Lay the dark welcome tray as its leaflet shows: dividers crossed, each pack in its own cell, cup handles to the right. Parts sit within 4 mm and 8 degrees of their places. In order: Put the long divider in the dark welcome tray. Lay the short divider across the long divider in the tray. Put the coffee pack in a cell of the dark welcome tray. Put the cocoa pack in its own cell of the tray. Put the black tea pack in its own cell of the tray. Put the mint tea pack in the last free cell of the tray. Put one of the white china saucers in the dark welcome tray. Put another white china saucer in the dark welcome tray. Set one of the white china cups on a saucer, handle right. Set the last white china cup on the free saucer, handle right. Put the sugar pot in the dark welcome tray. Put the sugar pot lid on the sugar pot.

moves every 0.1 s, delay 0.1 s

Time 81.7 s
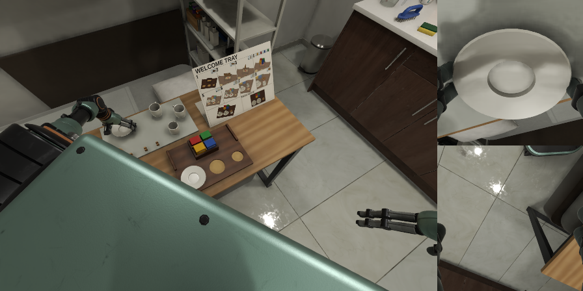C562 R603614254500600500411500546126t500425646i512574647m488574647e630547180 L378692380501598522400500503105t500564645i512442646m488442646e398597301

Lt500486502i500509501m500510501
L499493500m500510501
L500484500t500487501i500509501m500511501
L502473497500499500500
L509464493500496500500
L519463487500491500500
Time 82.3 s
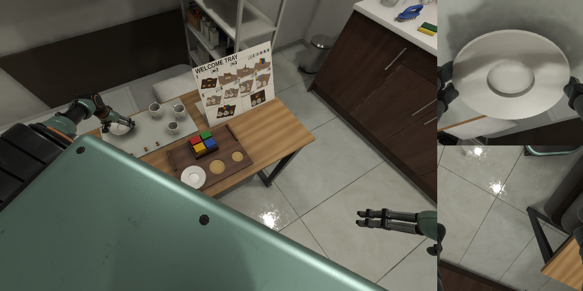C562 R603614254500600500411500546126t500425646i512574647m488574647e630547180 L378686380500598522400500502100t500561646i512444647m488443647e393593298

L531469480500486500500
L540479474500483499500
L543486472500482499500
L543491473500481499500
L541494474500481499500
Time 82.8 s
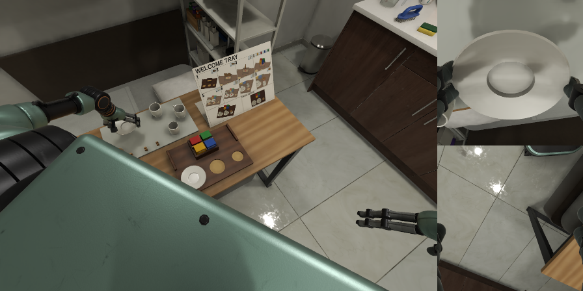C562 R603614254500600500411500546126t500425646i512574647m488574647e630547180 L394673370494598521402499478100t500561646i512444647m488443647e379572294

L541496474500481499500
L540497473500481499500
L541498473500480499500
L540498474500481500500
L541499475500481500500
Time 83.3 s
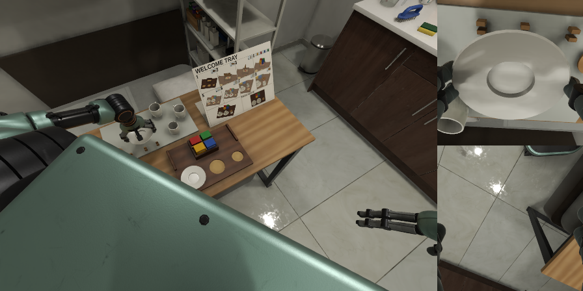C562 R603614254500600500411500546126t500425646i512574647m488574647e630547180 L415672357488598519416500446100t500561646i512444647m488443647e380577290

L542499474500481500500
L542499473500481500500
L541499474500482500500
L540499474500482500500
L540499474500481500500
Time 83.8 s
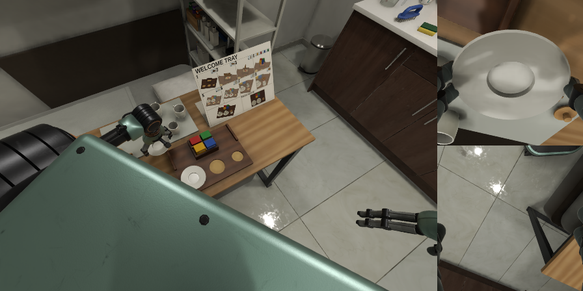C562 R603614254500600500411500546126t500425646i512574647m488574647e630547180 L437672344483598514438500421100t500561646i512444647m488443647e395605276

L541499473500481500500
L541499474500481500500
L541499474500481500500
L540499474500481500500
L536499476500483500500
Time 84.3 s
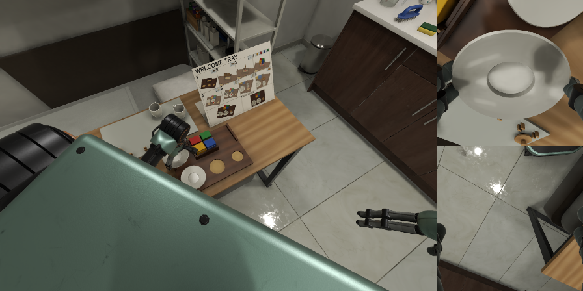C562 R603614254500600500411500546126t500425646i512574647m488574647e630547180 L458672330479598507469500405100t500561646i512444647m488443647e427624260

L531500479500486500500
L520500486500491500500
L509499493
L500499499500499500500
L498500500
